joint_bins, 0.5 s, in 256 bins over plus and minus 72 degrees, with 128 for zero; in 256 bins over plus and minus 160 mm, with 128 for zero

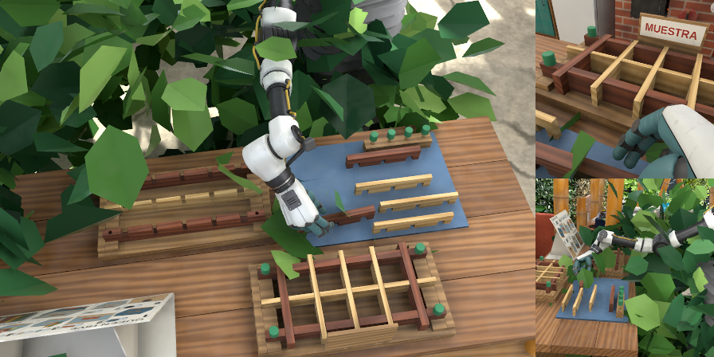R joints 48 23 50 51 -65 -2, 663 -341 54, 6 54 -84, 99 -11 0, 25, tips 15 26 125, 23 67 126, 6 67 125, -10 41 66, -22 39 59. Torso joints 349. Base. Camera 1208 -634 1172, -52 15 -84, 33 94 -4

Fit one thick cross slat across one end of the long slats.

128 128 125 129 130 126 68 128 128 128 128 128 128 128 128 128 128 128 128 128 128 128 128 128 128 128
